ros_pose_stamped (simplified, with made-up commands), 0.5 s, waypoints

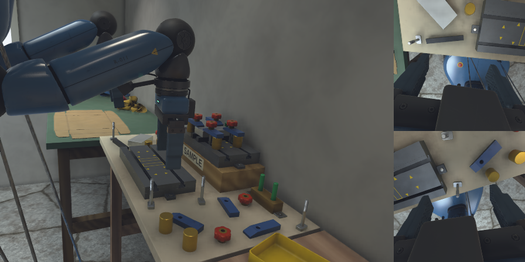R 350 -191 841, 0 0 -100, -17 -98 0, 94. L 324 189 881, 17 -2 -99, -9 -100 0, 94. Base. Camera 141 -702 1046, 45 85 -27, 89 -45 8
right_pose: {position: {x: 0.3500, y: -0.1907, z: 0.8408}, orientation: {x: -0.996, y: 0.087, z: 0.000, w: 0.002}}
right_gripper: {position: 0.0940}
left_pose: {position: {x: 0.3236, y: 0.1894, z: 0.8807}, orientation: {x: 0.995, y: -0.044, z: 0.086, w: 0.004}}
left_gripper: {position: 0.0940}
base: {forward: 0.0000, left: 0.0000, turn_left: 0.000}

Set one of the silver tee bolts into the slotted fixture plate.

right_pose: {position: {x: 0.4332, y: -0.2046, z: 0.8403}, orientation: {x: -0.998, y: 0.056, z: 0.000, w: 0.002}}
right_gripper: {position: 0.0540}
left_pose: {position: {x: 0.3332, y: 0.2664, z: 0.8758}, orientation: {x: 0.993, y: 0.092, z: 0.069, w: -0.002}}
left_gripper: {position: 0.0540}
base: {forward: 0.0001, left: 0.0000, turn_left: 0.000}
